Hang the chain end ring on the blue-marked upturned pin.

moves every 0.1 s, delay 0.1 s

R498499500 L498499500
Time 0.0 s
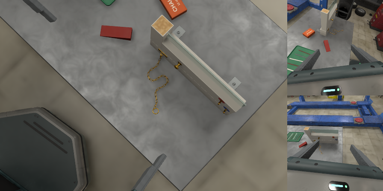C584 R521735229550560563570515430128e473723108 L446772345558565452463469413128e335772370

B501504500
B502515500
B504529500
B506543500
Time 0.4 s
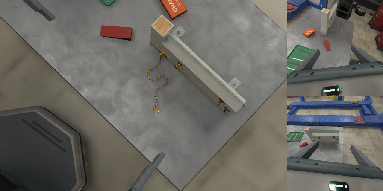C584 R519736230549560563570515430128e471723109 L444772347558566452463469412128e333772372

R494496503 B508554500
B509560500
B509562500
B508559500
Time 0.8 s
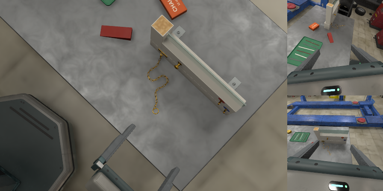C584 R502735248550560563570515430128e457723124 L426772365558565452463469413128e318772386

B508553499
B506543499
L501499498 B504531500
B502516501
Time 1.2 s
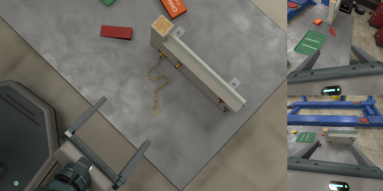C584 R487735262550560562570514430128e440723139 L412772379558565452462469413128e303772402

hold
hold
hold
hold
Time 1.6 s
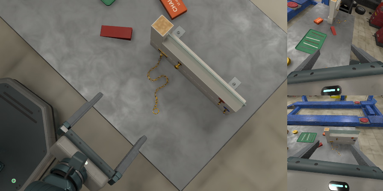C584 R486735263550560563570515430128e437723142 L411772379558566452462469413128e300772405

hold
hold
hold
hold
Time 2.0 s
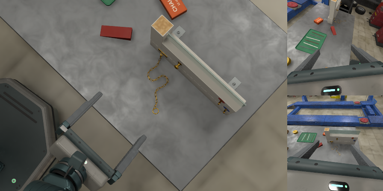C584 R486735264550560563570515430128e437723142 L411772380558565452463469413128e300772405

R499499499
hold
hold
R504509501498498500460
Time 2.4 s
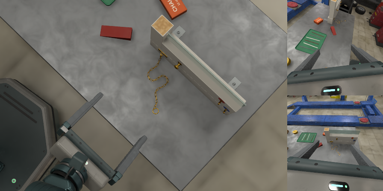C584 R486735264550560563570515430128e437723142 L411772380558565452463469413128e300772405

R511521502496496501460
R520537503493494502460
R523547503492493502466
R519555504491492502500
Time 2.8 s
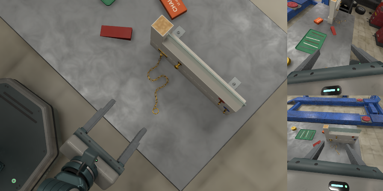C584 R490743264546564562573513433072e438723143 L411772380558565452463469413128e300772405

R513559504491492502500
R507561504490492502500
R505562503490492502500
R507562503490492502500e520505515
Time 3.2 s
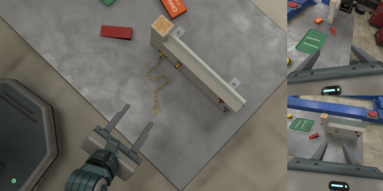C584 R496765266537572558580507440062e443722146 L411772380558565452463469413128e300772405

R511562504490491502500
R514561505490491502500
R515561506490491502500
R514560508490492502500
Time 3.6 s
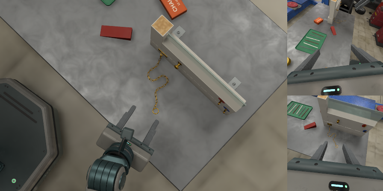C584 R499784267530579554585504447062e448724150 L411772380558566452463469413128e300772405

R513559509490492502500
R512553510491493501500
R510545509492494501500
R507534508494495501500
